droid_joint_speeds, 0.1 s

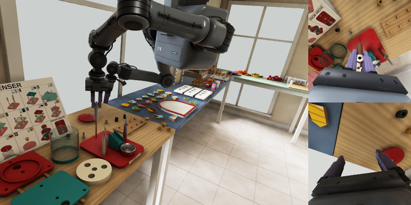R joints -31 1 14 134 14 -97 0, 256 -368 98, 10 -13 -99, 42 90 -8, 94. L joints 99 0 -114 96 -65 7 -100, 411 -39 196, 0 0 -100, -97 25 0, 20. Torso joints 641. Base. Camera 632 794 550, -51 -79 -35, -86 50 12

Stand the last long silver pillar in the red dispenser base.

[0.00, 0.00, 0.00, 0.00, 0.00, 0.00, 0.00, 0.00, -0.02, 0.00, -0.02, -0.02, 0.02, -0.02, -0.01, 0.90, 0.000, 0.000, 0.000, 0.00]
